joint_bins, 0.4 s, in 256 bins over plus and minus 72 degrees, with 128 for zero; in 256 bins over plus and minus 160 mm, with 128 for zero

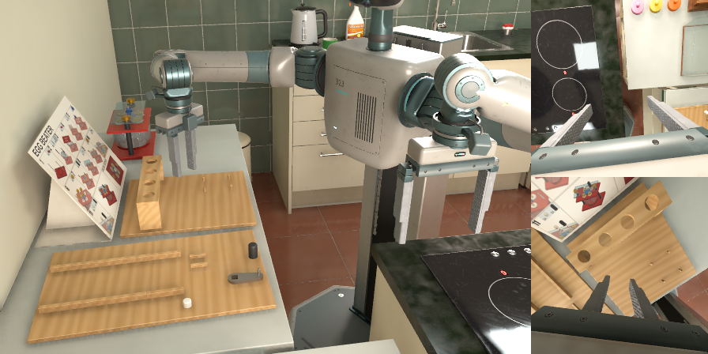R joints 88 47 -77 118 -86 101 145, 526 -230 142, 0 -1 -100, -96 -29 0, 45. L joints 131 80 -104 119 109 -110 106, 413 475 263, 0 0 -100, 91 -42 0, 128. Torso joints 673. Base. Camera 1086 889 743, -53 -72 -46, -80 60 -1

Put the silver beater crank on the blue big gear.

126 105 125 117 123 127 119 90 128 128 128 128 128 128 128 255 128 128 128 128
